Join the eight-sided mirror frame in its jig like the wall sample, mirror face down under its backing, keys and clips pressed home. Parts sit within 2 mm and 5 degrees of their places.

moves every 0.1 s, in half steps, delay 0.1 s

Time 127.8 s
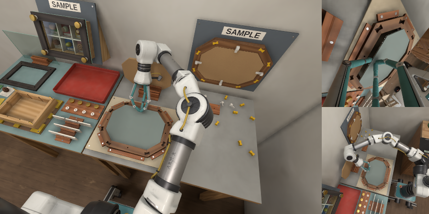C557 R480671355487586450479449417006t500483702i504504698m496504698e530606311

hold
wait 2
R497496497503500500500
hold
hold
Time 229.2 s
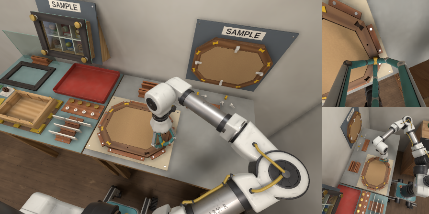C557 R507675312504599484537484408006t500491699i509505699m492504699e572601266

R497498500t500510497i489491496m510493496
R497494500t500511496i487490495m512492495
hold
R494496500
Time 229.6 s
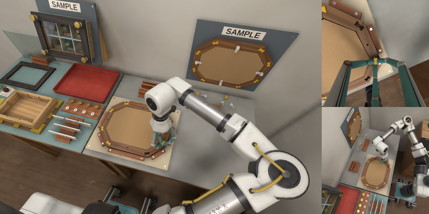C557 R507675312504599484537484408006t500491699i508505699m492504699e572601266

R496498499t500508497i492493496m507495497
R495498496
R501500496
R504500495
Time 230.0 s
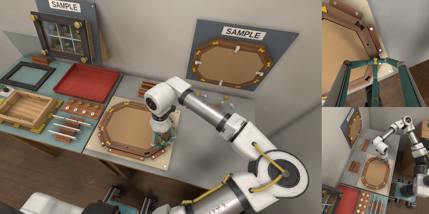C557 R506675312504599484537484408006t500491699i509505699m492504699e572601267

R503500500
R499500502
R495500503
R493500502
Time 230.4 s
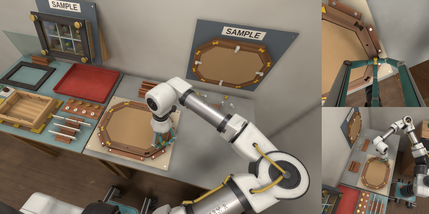C557 R507675312504599484537484408006t500491699i509505699m492504699e572602266

R493500499
R497502497t501509497i489491495m508494496
Rt501510497i488490495m510493496
Rt501511496i486489494m511492495
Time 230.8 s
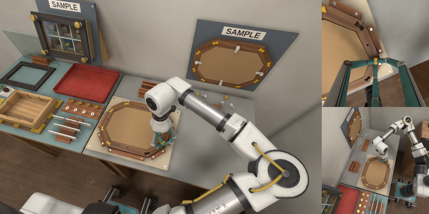C557 R507675312504599484537484408006t500491698i509505699m492504698e572601267

hold
hold
R497494497i487490494
R497486497
R497484497
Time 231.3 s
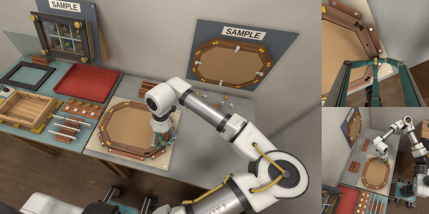C557 R507675312504599484537484408005t500492698i509505699m493504698e572602266

R497484497t501507498i490492496m506495498
R498488499
Rt501508498
Ri491492496
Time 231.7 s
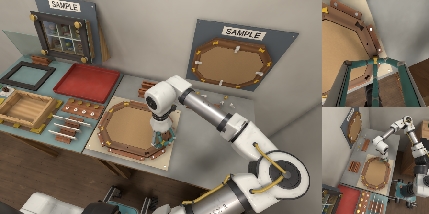C557 R507673312504599484537484408006t500491699i509505699m492504699e572601266

hold
hold
hold
R497500500500498500500
R497502500
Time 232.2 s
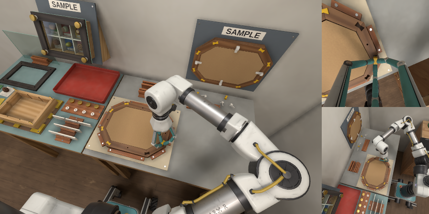C557 R507673312504599484537484408006t500491699i508505699m492504699e572601266

R497504500
R498504499
R498506499
R498508499
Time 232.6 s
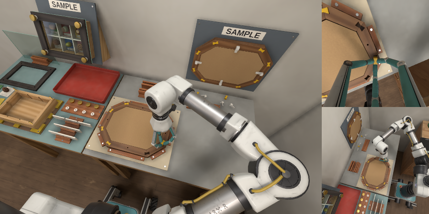C557 R507674312504599484537484409006t500491699i508505699m492504699e572601266

R498510499
hold
hold
hold
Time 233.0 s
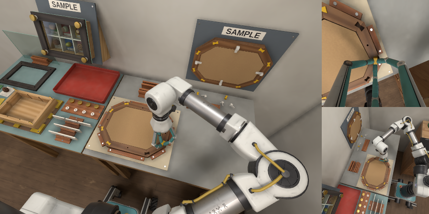C557 R507675312504599484537484409006t500491699i508505699m492504699e572602267

hold
Rt500504499i495496498m503498499
Rt500499500i499500500m500500501
Ri501500500m499500500
Rt500498500i502500500m499501500
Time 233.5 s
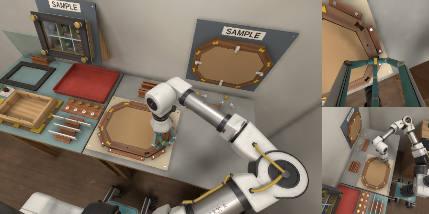C557 R507675312504599484537484409008t500490699i509506699m491505700e572602266

Rt500498500i502501499m498501499
Rt500497500i502501499m497501499
Rt500494501i503502500m496502500
Rt500494500i502501500
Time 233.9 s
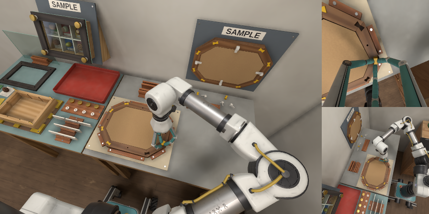C557 R507675312504599484537484409012t500489699i512507698m489506699e572602266

Rt500494500m499501500
Rt500495501
R497492500t500496501
R499480502e497488495
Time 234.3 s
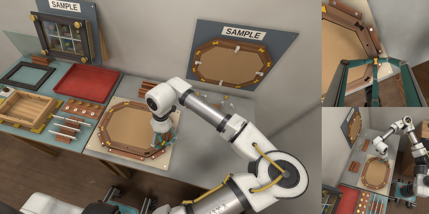C557 R507675312504599484537484409018t500485698i513507699m487507699e572602266

R507470511501508498500e497484492
R516462527505518497500t500501500e497486492
R535466551511536493500t500502500i501500501m499501501e499492492
R553476579516552493500e502496491
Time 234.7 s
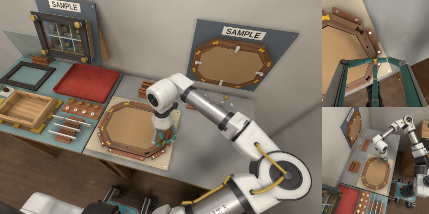C557 R509671314504599485532485407019t500482699i513507699m487507699e571600266

R571486602521568491500
R580492616525578492500i500501500
R586498624526584494500
R591498628528586495500e497504510
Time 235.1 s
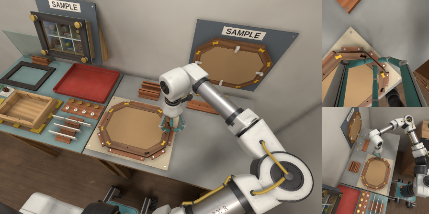C557 R520669331504600494496494400020t500483699i514508699m486508700e571599265

R591496630528588498500e494504516
R591496630530588499500e492502519
R591496630530588502500e489504525
R591498630530588505500
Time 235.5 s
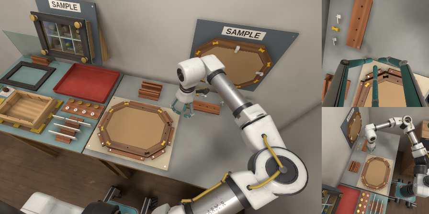C557 R535669353505600506450508414020t500483699i514508699m486508700e570599268

R591498628529586509500
R589502626529584512500
R581514614526576512500
R567530597525564511500
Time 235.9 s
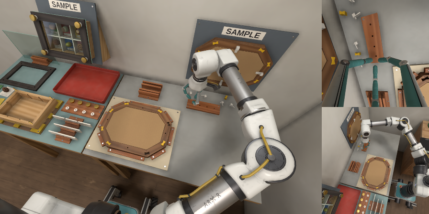C557 R550669374506598518416515448020t500483699i514508699m486508700e568601273

R550540571519548508500
R532540546513532506500
R516530524
hold
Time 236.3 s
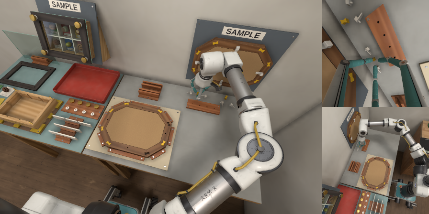C557 R558676386507596526405514474020t500483699i514508699m486508700e567605278

hold
hold
hold
R499500504
R502504510
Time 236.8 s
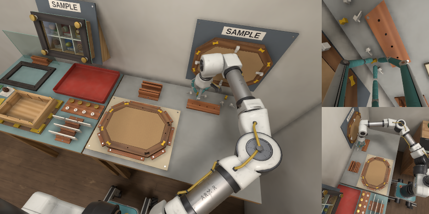C557 R559677387507596527404514475020t500483699i514508699m486508700e567606279

R501514511
R500520506
R499524502
R498524499
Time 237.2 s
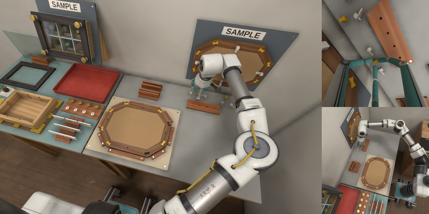C557 R559679389507596527404514475020t500483699i514508699m486508700e566607280

R497516497
R497508497
Ri501500501
hold
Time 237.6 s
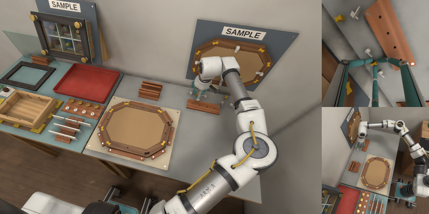C557 R559682389507596527404514475019t500483699i513508699m486508700e567609280

Ri502501502
Ri503501502
Rt500502500i500500501m503499500
Rt500504500i497498501m505498500
Rt500504500m505497500
Rt500504500i497499501m505497500
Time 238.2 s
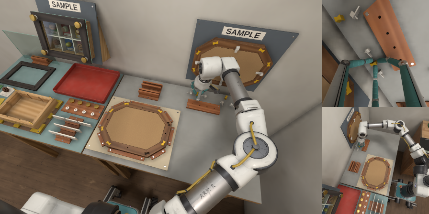C557 R559682389507596527404514475015t500485699i511506699m488507700e567609280

Rt500504500i497498501m505497500
Rt500501500i497498501m501499500
Rt500503499i497498499m505497498
Rt500507497i492496496m511494495
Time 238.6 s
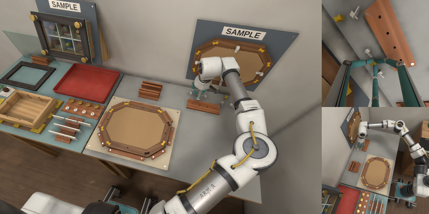C557 R559682389507596527404514475008t500488700i507504700m491505701e567609280

Rt500509497i492496496m512494495
Rt500508497
Rt500506498i494496498m510494496
Rt500505498i495497498m509495496
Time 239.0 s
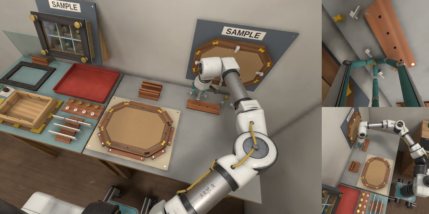C557 R559683389507596527404514475006t500489699i506504698m492505700e567609280

Rt500504499i496497499m507495497
hold
hold
R485484493t500506497i494497497m509495496e496490502
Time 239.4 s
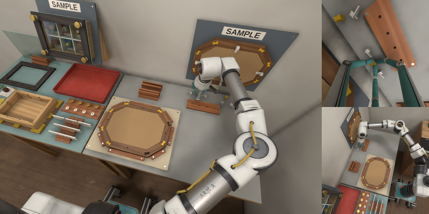C557 R559683389507596527404514475006t500489699i506504699m492504700e567609280

R469468487t500507497i493496497m510494496
R437448472t500506498i494497497m509495496
R407438458t500504499i495498498m507495497
R378454446
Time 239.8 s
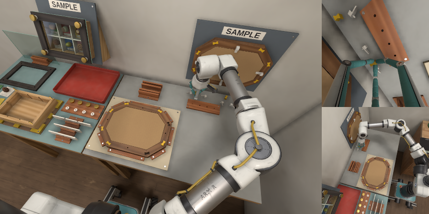C557 R554678386507596527404514475006t500489699i507504698m492505699e566606279

R363478438t500505499
R369514441
R390540451e492494506
R423550464
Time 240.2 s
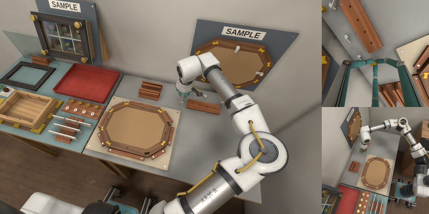C557 R534675378508596527404515475006t500489699i507504698m492505699e566601277

R453546478
R476528488
hold
R495504496500500500500
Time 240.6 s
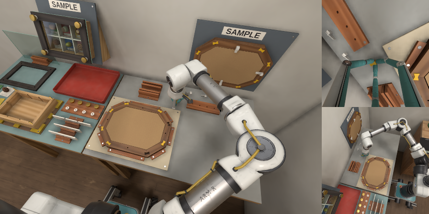C557 R526682374507596527404514476006t500489699i507504698m492505699e565601278

R497500497
hold
hold
Rt500502499i498499499m503497499
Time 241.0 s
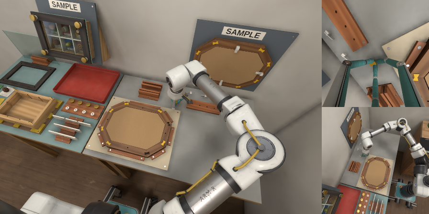C557 R526683374507596527404514476006t500489699i507504698m492504699e565601278

Rt500501500i500500501m501500500
Rt500499500i501501500m499501500
Rt500498500i502501500m499501500
Rt500498500i503502500m498501500
Rt500497500i504502501m498501500
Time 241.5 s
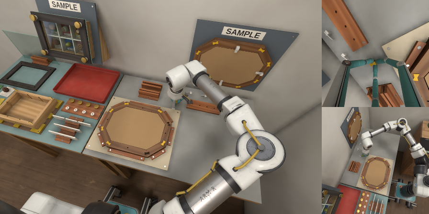C557 R526683374507596527404514475009t500487699i507504698m490505700e565601278

Rt500496500i508505501m495503499
Rt500497500i510506502
Ri511507502m497502500
Ri511506503
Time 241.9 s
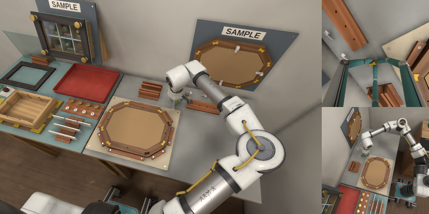C557 R526683374507596527404514476018t500483699i511506697m486508699e565601278

R497492500499504502500i510506503
R497482500497512503500i510506504
R497470503496526507500i510506504
R500462506492544512500
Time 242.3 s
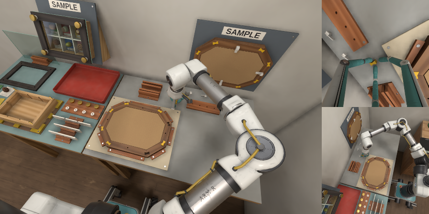C557 R526681374507596526403513479024t500483699i518510700m485509700e565600278

R501462508490564518500i499500500
R502474513485582521500i494497498
R501486514482594521500i493496498
R501494517480602520500e463498550
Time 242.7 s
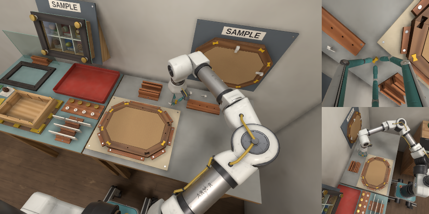C557 R526677375505598518401503513025t500483699i519511700m485509700e562599281

R501496514480598517500
R501494514481590513500
R502496510485574508500
R501496508489556504500
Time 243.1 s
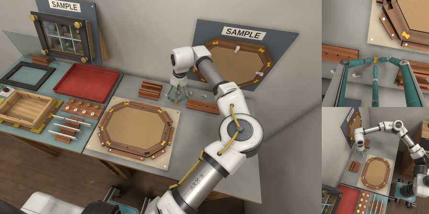C557 R527676377502600504421499561023t500483699i516509700m485509700e556598288

R499498504493536502500
hold
R498498499
hold
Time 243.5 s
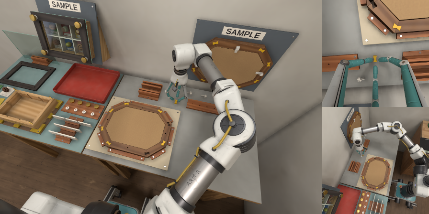C557 R527676378501600500435500576023t500483699i516509700m485509700e553599292

hold
R498508499500494500500
R498520499500490500500
R500528497500490500500
R498526499
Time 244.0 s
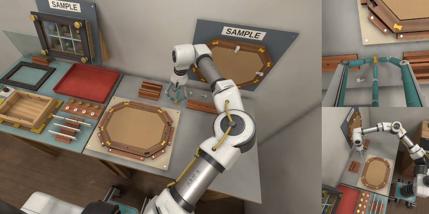C557 R527678378500600500434500575023t500483699i516509700m485509700e553599292

R498516499500496500500
hold
R498502499
hold
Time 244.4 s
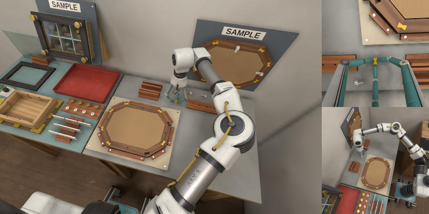C557 R527681378500600500431500573023t500483699i516509700m485509700e554601292

hold
Rt500502500i497498500m503498500
Rt500504500i495497500m505497500
Rt500504500
Rt500504500i495497500m505497500
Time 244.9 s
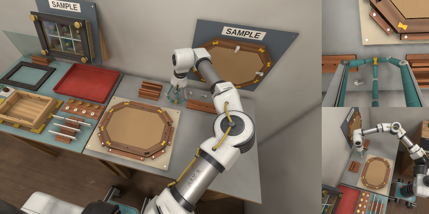C557 R527682378500600500431500573018t500485699i513508700m487507700e554601292

Rt500504500i495497500m505497500
Rt500504500i495497500m505497500
Rt500501500i499500500m501500500
Rt500504498i494496497m506497497
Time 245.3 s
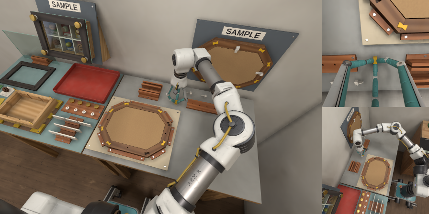C557 R527682378500600500431500573008t500489700i509505700m492504700e554601292

Rt500508496i488493494m512493494
Rt500511496i484491493m516491493
hold
Ri486491494m514492494
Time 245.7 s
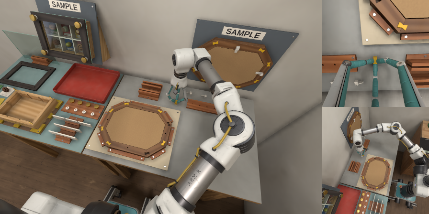C557 R527682378500600500431500573005t500490698i508505699m493504699e554601292

R495496496
R492484488500492500500
R485470474500482500500
R470448448500464500500
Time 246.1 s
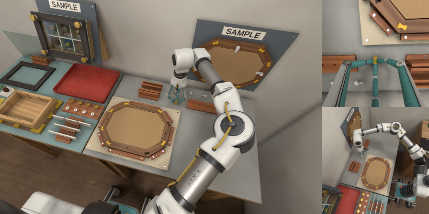C557 R527681377500600500431500572005t500490699i508504699m494504699e554601292

R456434423500446500500
R439440396500426500500
R428456378500410500500e536476439
R421476364498400499500
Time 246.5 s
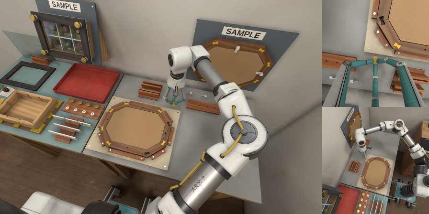C557 R521673368500600500415500552005t500490699i508504699m494504699e558597285

R418486359497396500500
R418494356497396500500
R418498356497396500500
R419498357499394502500e527506460
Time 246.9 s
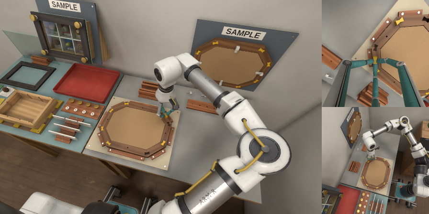C557 R509670346501600500400501499005t500490699i508504699m494504699e564595276

R418498356499394502500
R418498356497394500500
R419498357497396500500
R426498371497406500500e504498493
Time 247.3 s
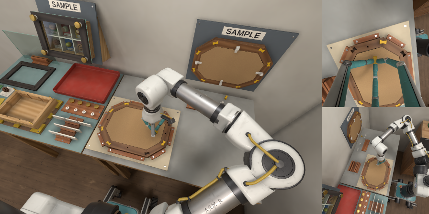C557 R496670324500600501417501444005t500490699i508504699m494503699e567595270

R436498387497418500500
R451498413497438500500
R465498439497456500500
R480498465499474502500
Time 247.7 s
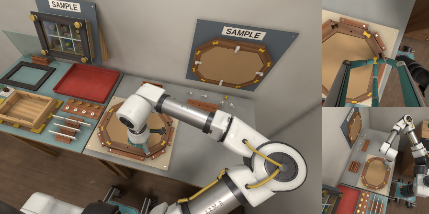C557 R485670305501600500452501412005t500490699i508504699m494503699e566593270

hold
hold
hold
hold
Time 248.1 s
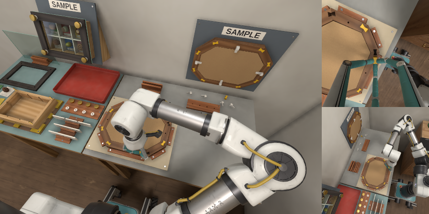C557 R483670301500600500462500407005t500490699i508504699m494503699e566593271

R514506502500502500500
R531514503
R531518503
R521516503
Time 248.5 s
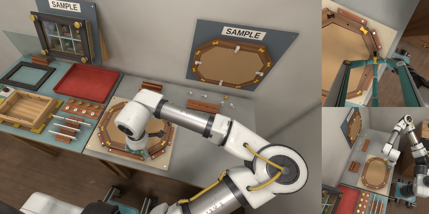C557 R486671301500600500462500408005t500490699i508504699m494503699e567595269

R507510501
R500506500
R498506499i486490493
R497508497
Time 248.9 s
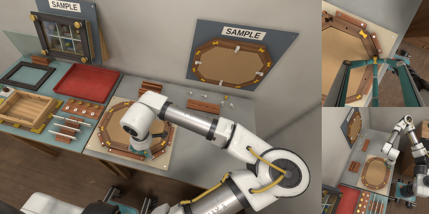C557 R488674301500600500462500408005t500490699i508504699m494503699e569597268

R497510497
R496510499
hold
hold
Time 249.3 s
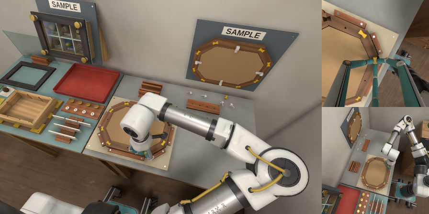C557 R488675301500600500462500408005t500490699i508504699m494503699e570598268

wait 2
Rt500505498i493495497m507496497
Rt500501500i500500501m500500501
R498498499t500499500i501500500m499500500
Rt500498500i501501500m498501500
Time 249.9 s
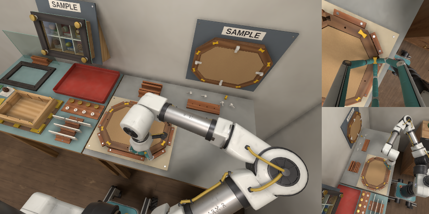C557 R488676301500600500462500408006t500489699i509504699m493503699e569598268

R498500499i502501499m498501499
Rt500497500i502501500m498501500
Rt500497500i504502500m497502500
Rt500498500i504502500
